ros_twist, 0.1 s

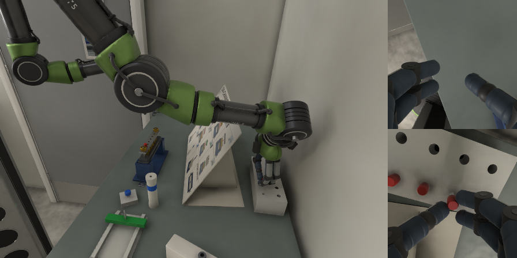R 550 -470 88, -1 -3 -100, -37 -93 3, 6, tips 0 -12 145, 12 12 146, -12 10 146. L 465 108 119, 11 13 -99, 37 -92 -8, 26, tips 0 22 145, 12 -21 147, -12 -21 147. Base. Camera 68 -754 533, 53 70 -47, 80 -60 2

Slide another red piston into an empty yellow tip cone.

right_twist: {linear: {x: 0.025, y: 0.068, z: 0.245}, angular: {x: -0.03, y: -0.09, z: 0.00}}
right_gripper: {position: 0.003}
right_thumb: {thumb_x: 0.000, thumb_y: 0.000, thumb_z: 0.000}
right_index: {index_x: 0.000, index_y: 0.000, index_z: 0.000}
right_middle: {middle_x: 0.000, middle_y: 0.000, middle_z: 0.000}
left_twist: {linear: {x: 0.000, y: 0.000, z: 0.000}, angular: {x: 0.00, y: 0.00, z: 0.00}}
left_gripper: {position: 0.026}
left_thumb: {thumb_x: 0.000, thumb_y: 0.000, thumb_z: 0.000}
left_index: {index_x: 0.000, index_y: 0.000, index_z: 0.000}
left_middle: {middle_x: 0.000, middle_y: 0.000, middle_z: 0.000}
cmd_vel: {linear: {x: 0.000, y: 0.000}, angular: {z: 0.00}}
